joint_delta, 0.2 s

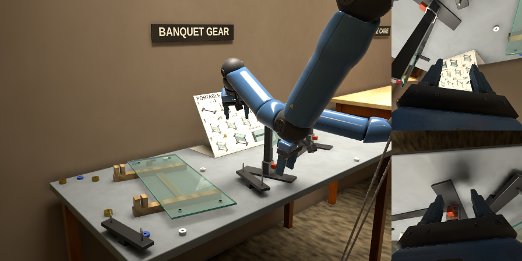R joints -29 5 96 -9 -89 19, 471 -40 59, 24 -4 -97, -14 99 -8, 62. L joints -8 25 95 23 -92 -30, 639 47 249, 37 -44 -82, 72 70 -5, 62. Torso joints 670. Base. Camera -326 948 532, 78 -57 -25, -59 -80 -2

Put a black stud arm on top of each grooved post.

R489514488496499531500 L546459539496497501500
